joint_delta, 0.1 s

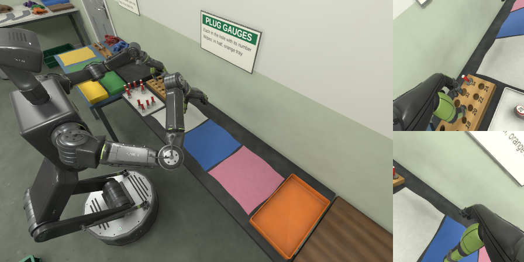R joints 70 40 -46 102 -129 97 -138, 555 -213 178, 0 0 -100, 100 0 0, 96, tips 15 -12 123, 21 106 124, 4 106 125, -13 107 122, -28 104 102. L joints 64 36 -45 89 60 -78 8, 596 178 125, 3 -1 -100, -87 49 -4, 27, tips 15 -26 124, 24 -68 125, 6 -68 125, -10 -40 66, -22 -39 60. Torso joints 337. Base. Camera 123 -766 794, 41 51 -75, 77 -64 -1

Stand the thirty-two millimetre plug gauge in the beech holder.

L470559523562529488504500t500500500m500500500r500500500l500500500 B500500500
